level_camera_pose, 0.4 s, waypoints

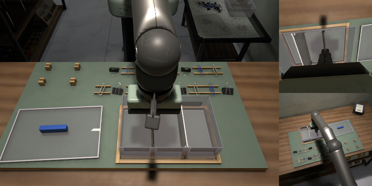R 30 446 273, 0 100 0, -100 0 1, 2. Camera 519, 0 77 64, 100 0 0
R507612318500600500400500501002

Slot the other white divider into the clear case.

R507615318500600500400500501000
